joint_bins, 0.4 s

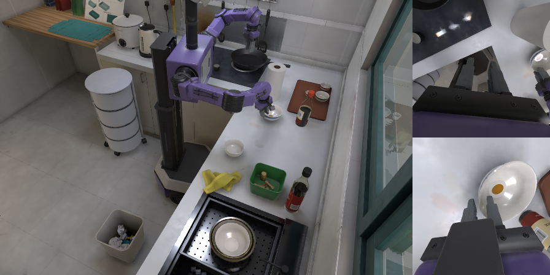R joints 99 26 68 102 68 64 101, 496 -4 845, 19 23 -96, 61 73 30, 23. L joints 152 85 60 132 -10 -141 -30, 330 312 1080, 0 0 -100, 71 -70 1, 30. Torso joints 710. Base. Camera 461 -1331 1899, -17 69 -70, 97 25 2

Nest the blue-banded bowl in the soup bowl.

128 128 128 128 129 128 127 1 128 128 128 128 128 128 128 81 128 128 128 128
